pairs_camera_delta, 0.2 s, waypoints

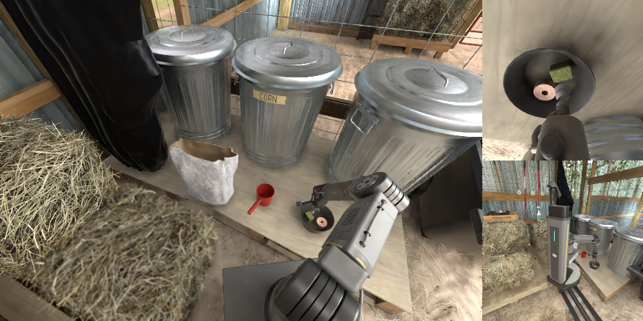R 366 263 1049, 1 62 78, -37 -73 58, 40. Base. Head -6 48. Camera 1038, 0 -67 -74

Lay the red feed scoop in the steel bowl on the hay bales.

position x=-17 y=-27 z=-30 rotation rx=+15.1 ry=+0.4 rz=+2.3 | base forward=+0 left=+0 turn_left=+0.0
